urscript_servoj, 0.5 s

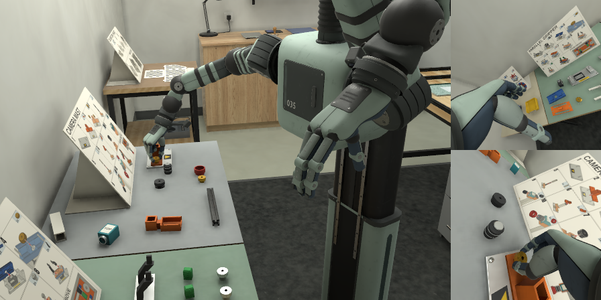R joints 126 112 37 74 43 -20 -135, 293 -593 32, 1 0 -100, 97 26 1, 10, tips 13 23 104, 14 54 105, 5 37 54, -8 35 48. L joints 154 -10 -77 113 -72 -22 -13, 396 397 442, 0 0 -100, -100 0 0, 81, tips 13 10 103, 18 -89 104, 3 -89 105, -11 -90 102. Torso joints 821. Base. Camera 750 774 710, -43 -80 -42, -87 49 -3
servoj([2.2057, 1.9632, 0.6440, 1.2995, 0.7454, -0.3517, -2.3587]) # right
rq_move(224) # right
set_thumb([0.013, 0.023, 0.104]) # right
set_index([0.014, 0.054, 0.105]) # right
set_middle([0.005, 0.037, 0.054]) # right
set_ring([-0.008, 0.035, 0.048]) # right
servoj([2.6924, -0.1832, -1.3510, 1.9768, -1.2645, -0.3793, -0.2285]) # left
rq_move(0) # left
set_thumb([0.013, 0.010, 0.103]) # left
set_index([0.018, -0.089, 0.104]) # left
set_middle([0.003, -0.089, 0.105]) # left
set_ring([-0.011, -0.090, 0.102]) # left
set_torso([0.821])
set_base([0.000, 0.000, 0.0000])

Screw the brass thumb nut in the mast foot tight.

servoj([2.2071, 2.0766, 0.7251, 1.4308, 0.7194, -0.1248, -2.1747]) # right
rq_move(255) # right
set_thumb([0.018, 0.056, 0.088]) # right
set_index([0.019, 0.021, 0.088]) # right
set_middle([0.005, 0.038, 0.053]) # right
servoj([2.6922, -0.1862, -1.3500, 1.9777, -1.2642, -0.3787, -0.2267]) # left
set_base([0.000, 0.000, -0.0001])
